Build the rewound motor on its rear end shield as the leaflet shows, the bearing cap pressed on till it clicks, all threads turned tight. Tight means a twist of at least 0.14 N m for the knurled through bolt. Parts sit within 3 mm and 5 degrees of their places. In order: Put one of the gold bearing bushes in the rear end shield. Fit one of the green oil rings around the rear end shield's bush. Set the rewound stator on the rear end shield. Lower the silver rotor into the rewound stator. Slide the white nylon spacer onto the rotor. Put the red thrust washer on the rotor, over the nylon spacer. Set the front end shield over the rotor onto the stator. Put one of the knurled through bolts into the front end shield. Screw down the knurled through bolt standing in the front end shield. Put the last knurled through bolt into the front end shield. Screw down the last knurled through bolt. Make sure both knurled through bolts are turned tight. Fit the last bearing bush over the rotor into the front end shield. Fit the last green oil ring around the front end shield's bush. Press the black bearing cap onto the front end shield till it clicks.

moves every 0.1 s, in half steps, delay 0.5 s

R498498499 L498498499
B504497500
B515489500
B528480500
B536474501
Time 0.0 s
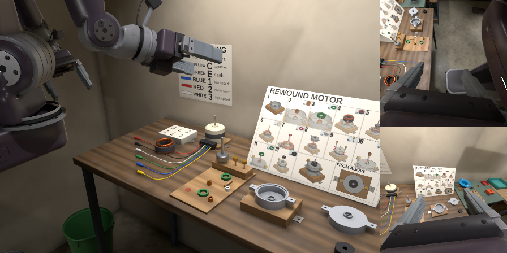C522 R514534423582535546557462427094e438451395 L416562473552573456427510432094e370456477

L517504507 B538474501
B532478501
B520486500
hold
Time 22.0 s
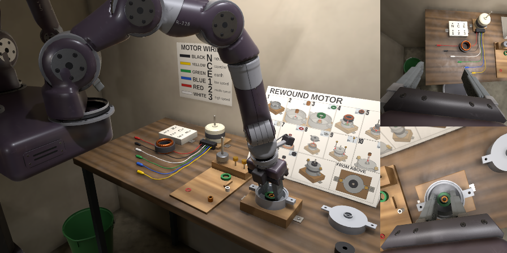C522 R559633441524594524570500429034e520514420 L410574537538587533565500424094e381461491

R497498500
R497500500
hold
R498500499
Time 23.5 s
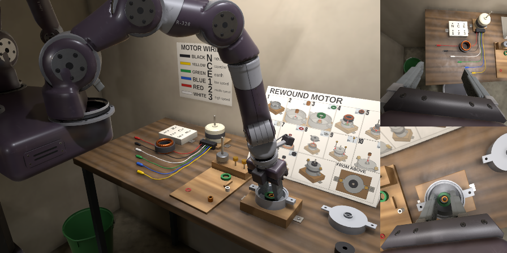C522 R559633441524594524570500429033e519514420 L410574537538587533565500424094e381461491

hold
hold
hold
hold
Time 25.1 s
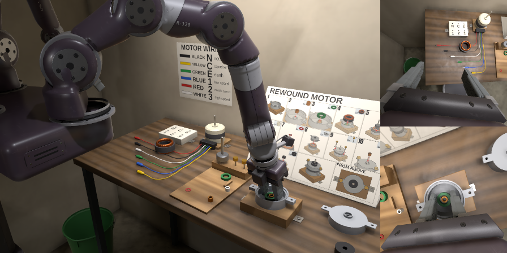C522 R559633441524594524570501429033e519515420 L411574537538587533565500424094e381461491

R496502499500500500510
R496502499500500500506
hold
hold
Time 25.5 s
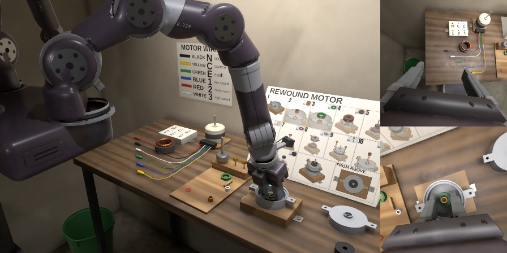C522 R559634441524594524570501429033e520516420 L411574537538587533565500424094e381461491

R497488500
R497468500
R492456506500498500500
R479460521501492498500
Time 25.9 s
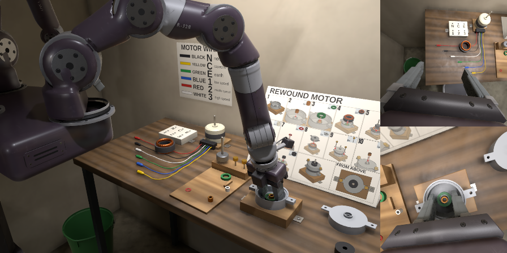C522 R559634441524594524570501429039e520516420 L411574537538587533565500424094e381461491

R462470541501486498540
R440480562503480497540
R428486576503476497540
R425490580504474498515
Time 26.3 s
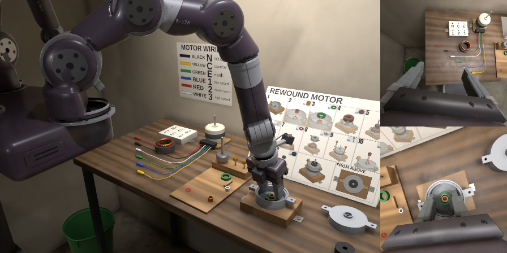C522 R558629441524594524570501429039e519511420 L411574537538587533565500424094e381461491

R423494579504474498500
R423496579505474497500
R423496582507472498500
R423498582507472498500
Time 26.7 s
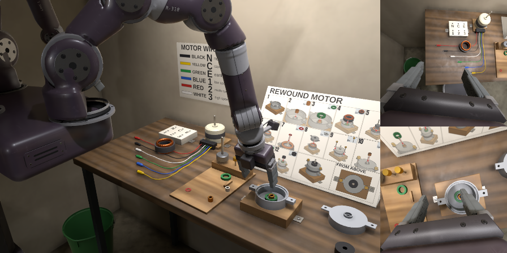C522 R549625452523593528578500437089e513507425 L411574537538587533565500424094e381461491

R422500580506474500500
R425500580506474500500
R425500580506472500500
R425500580506472500500
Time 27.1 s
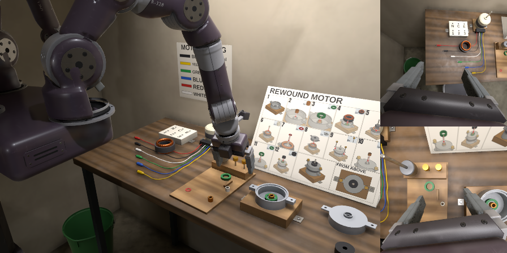C522 R534624469519592534588500453094e502507434 L411574538538587533565500424094e381461491

R425500580507474498500
R423502579506474500500
R423504579507474501500
R425504580507474501500
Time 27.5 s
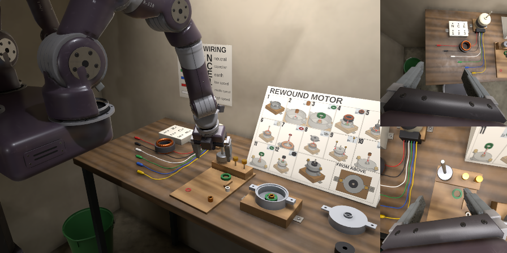C522 R516624489511590541597500474094e490508445 L411574538538587533565500424094e381461491

R425506580507474501500
R425506580507472501500
R426508579507472501500
R426512579506474502500
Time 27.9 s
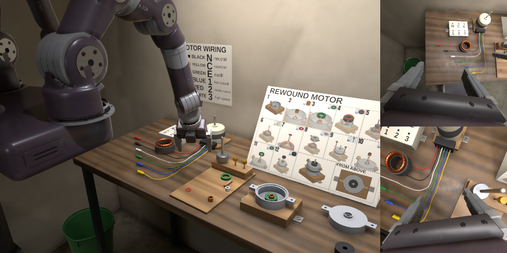C522 R501624505505589545600500491094e483510452 L410574538538587533565500424094e381461491

R432516571506476502500
R447518555504482501500
R464516535504488501500
R484508515
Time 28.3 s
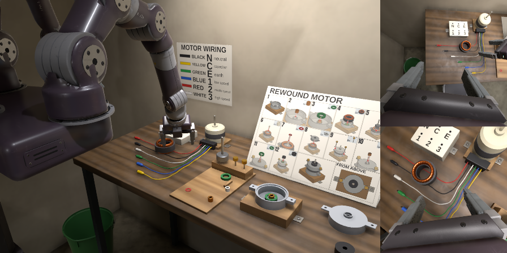C522 R485626522495587549599500510094e476514462 L410574538538587533565500424094e381461491

hold
R501498498
hold
hold
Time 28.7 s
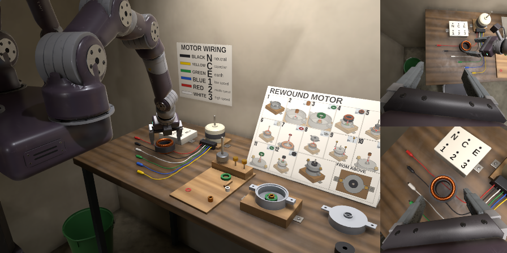C522 R472630537486585550597500526094e469522472 L410574538538587532565500424094e381461491

R507498498
R510502501
R506512505
R499522513
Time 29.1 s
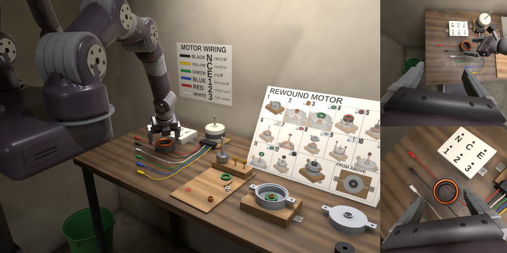C522 R471631538486585551596500527094e469523472 L410574538538587532565500424094e381461491

R495528514
R494528516
R497518513
R498510506
hold
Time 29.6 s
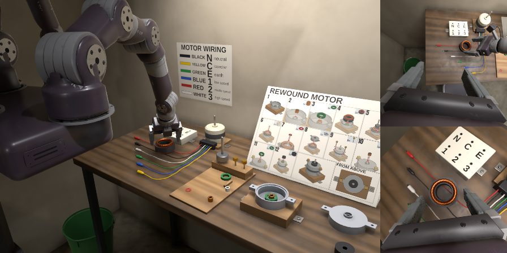C522 R472633539486585551596500527094e470526474 L410574538538587532565500424094e381461491

hold
hold
hold
R501498498500500500476
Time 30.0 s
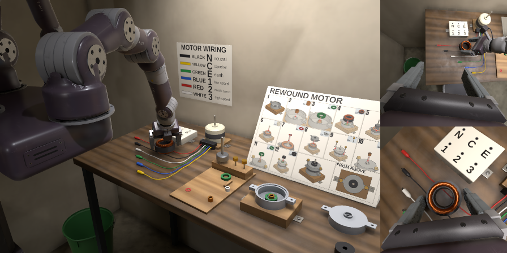C522 R471638542486585551596500527094e469532475 L410574538538587532565500424094e381461491

R500500497
hold
hold
hold
hold
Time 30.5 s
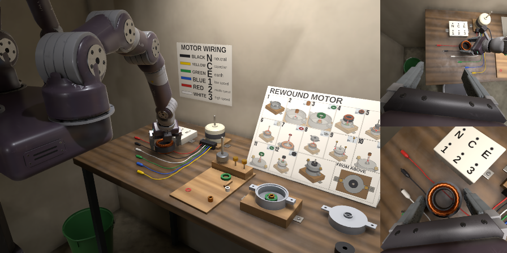C522 R471638543486585551596500527093e469532475 L410574538538587532565500424094e381461491

R505480491
R513460482500504500500
R532444467501512498500
R549446442501518498500
R563452428503520500500
R570462420500524500500
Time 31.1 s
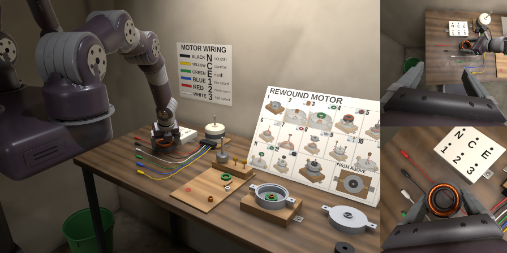C522 R472638542486585550596500527083e469531475 L410574538538587532565500424094e381461491

R572470417500526500500
R574474419500526500500
R572476417500526500500
R574478416500526500500
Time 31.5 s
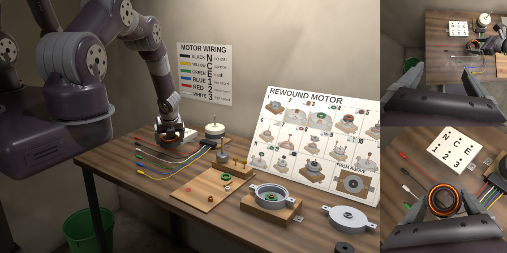C522 R479629533491585552598499517083e471522470 L410574538538587532565500424094e381461491

R575480414500526500500
R575482414501526498500
R575482417501526498500
R574484416500526500500
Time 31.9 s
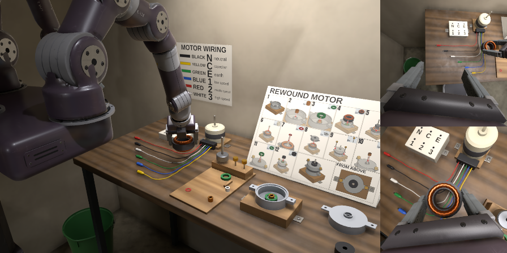C522 R494624516501585553600500499083e478514458 L411574538538587532565500424094e381461491

R574486416498526499500
R575486417500528497500
R575488414501528498500
R575488414501526498500
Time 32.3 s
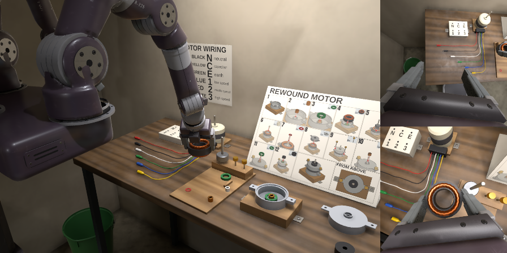C522 R512620495512585552598500478083e485509443 L411574538538587532565500424094e381461491

R575490414500526500500
R575490414498528499500
R575494414500528497500
R575496414500528497500
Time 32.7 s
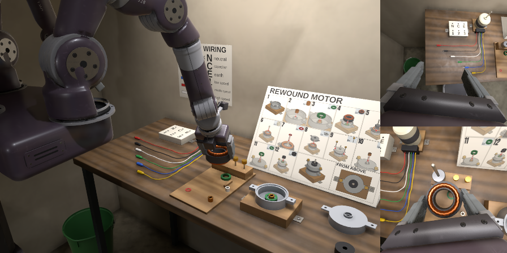C522 R528619477521585548591500459083e492507432 L411574538538587532565500424094e381461491

R574498416500526500500
R568500419500524500500
R551508438500518497500
R533512462500512497500
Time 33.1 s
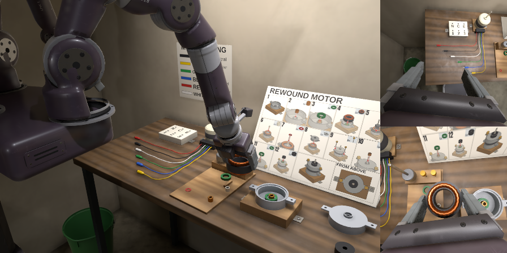C522 R543619459530585543582500443083e499506422 L411574538538587532565500424094e381461491

R514506483
hold
hold
R498492499
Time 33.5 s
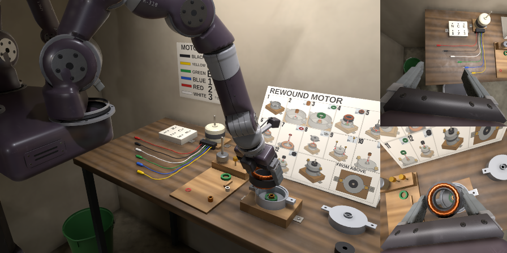C522 R557621443536585538572500430083e506509414 L411574537538587533565500424094e381461491

hold
hold
R498496499
R500500497
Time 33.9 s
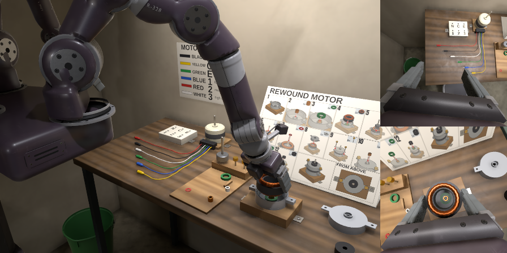C522 R559622441538585537570500428083e507511413 L411574537538587533565500424094e381461491

R500504497
R498504499
R498506499
R498506499
R497506497
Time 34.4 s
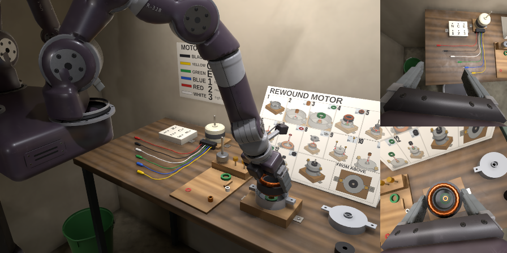C522 R559623440538585537570500428083e507511413 L411574537538587533565500424094e381461491

R496504499
R496504499
R496504499
hold
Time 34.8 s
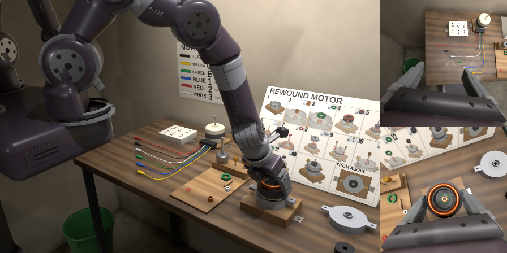C522 R559625440538585537570500428083e508514413 L411574537538587533565500424094e381461491

R498500499
hold
hold
hold
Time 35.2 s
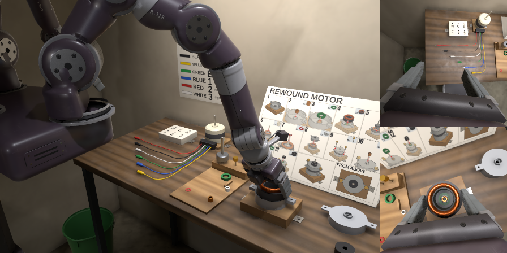C522 R559627440538585537570500428083e507516413 L411574537538587533565500424094e381461491

R496494499
hold
R498494499
hold
R498498499500500500510
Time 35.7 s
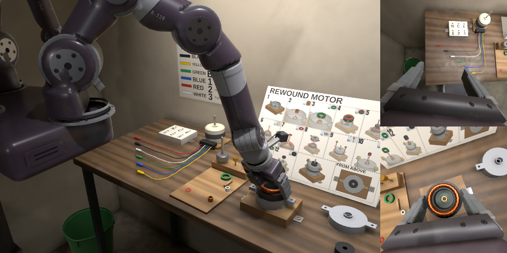C522 R559627440538585537570500428083e508516413 L411574537538587533565500424094e381461491

R498498499500500500507
hold
R497498500
R497488500
R497466500
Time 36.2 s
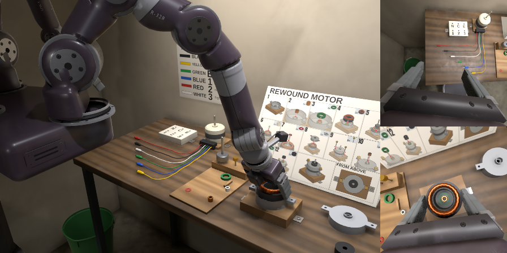C522 R559627440538585537570500428083e508516413 L411574537538587533565500424094e381461491

R491450511500496500500
R478446534500490500500
R463450558500482500500
R449456580500474500500
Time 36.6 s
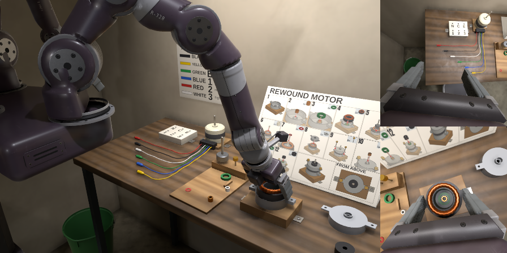C522 R559627440537585537570500428090e508515413 L411574537538587533565500424094e381461491

R441464592500470500460
R437472596500468500460
R436478598500468503460
R436482598500468503471
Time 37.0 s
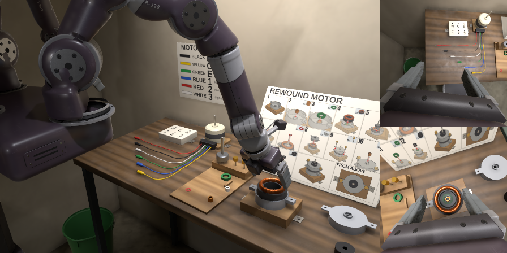C522 R556617445536585538573500432090e504505417 L411574537538587533565500424094e381461491

R433488598502468501500
R433494598500468500500
R439502588500470500500
R455510567502476501500
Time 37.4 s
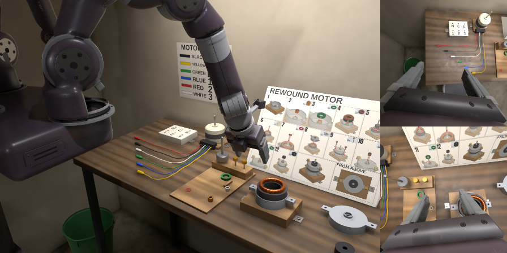C522 R544610465527585544586499449049e499499427 L411574538538587533565500424094e381461491

R472516542502484501500
R487510518
hold
R497498497
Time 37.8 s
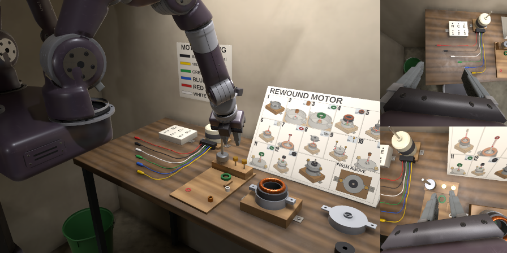C522 R531608486517586548595499469029e495499439 L411574538538587533565500424094e381461491

hold
R499504502500500500493
R502522510
R504536520
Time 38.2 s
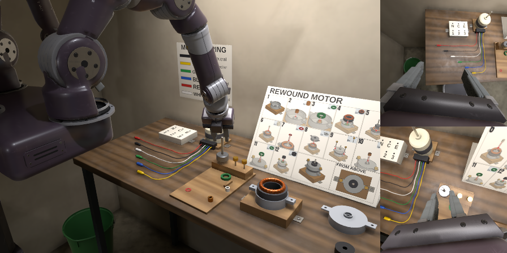C522 R526611494512586550598499479029e495501442 L411574538538587532565500424094e381461491

R504540522
R504536520
R502522513
R500510506
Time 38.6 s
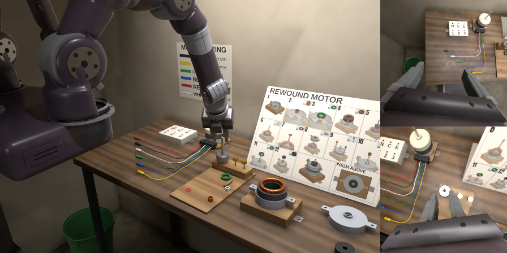C522 R526612494511586550598499479022e495503443 L410574537538587533565500424094e381461491

hold
R498500499
hold
hold
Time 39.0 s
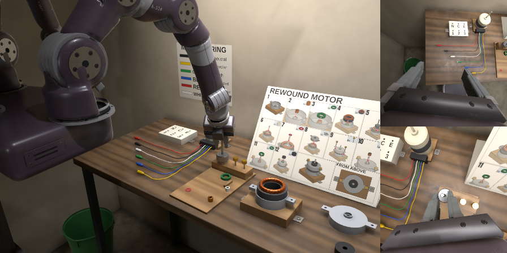C522 R527620499511586550598500479022e496510446 L411574538538587533565500424094e381461491

R498498499500500500478
hold
hold
R500500497
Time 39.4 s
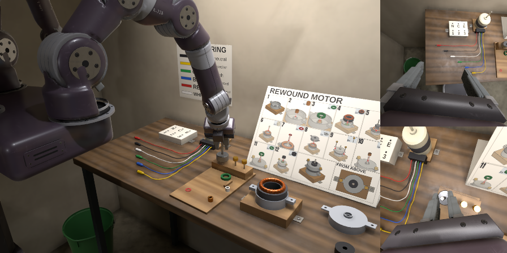C522 R528621500511586550598499479022e496512447 L411574538538587533565500424094e381461491

hold
hold
R498472499
R500448497
